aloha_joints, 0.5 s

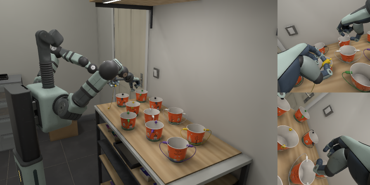R joints 154 37 45 111 46 1 -36, 550 -186 256, 27 -7 -96, 93 27 24, 14, tips 14 21 90, 14 58 92, 6 37 62, -9 33 55. L joints 145 23 59 115 28 4 17, 483 -54 259, 4 -62 -79, -99 9 -11, 2, tips 15 -28 90, 17 -47 92, 6 -38 53, -8 -36 47. Torso joints 705. Base. Camera -340 -1141 677, 66 68 -32, 73 -69 2
[2.539, 0.407, 1.023, 2.014, 0.493, 0.072, 0.297, 0.02, 0.015, -0.028, 0.090, 0.017, -0.047, 0.092, 0.006, -0.038, 0.053, -0.008, -0.036, 0.047, 2.686, 0.648, 0.793, 1.938, 0.807, 0.009, -0.633, 0.17, 0.014, 0.021, 0.090, 0.014, 0.058, 0.092, 0.006, 0.037, 0.062, -0.009, 0.033, 0.055, 0.705, 0.000, 0.000, 0.000]

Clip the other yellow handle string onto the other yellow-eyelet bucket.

[2.580, 0.676, 1.042, 2.006, 0.392, 0.061, 0.371, 0.00, 0.016, -0.037, 0.085, 0.017, -0.038, 0.086, 0.006, -0.038, 0.053, -0.008, -0.036, 0.047, 2.654, 0.616, 0.781, 2.008, 0.645, 0.208, -0.908, 0.18, 0.014, 0.020, 0.091, 0.014, 0.058, 0.092, 0.006, 0.036, 0.062, -0.009, 0.033, 0.055, 0.705, 0.000, 0.000, 0.000]
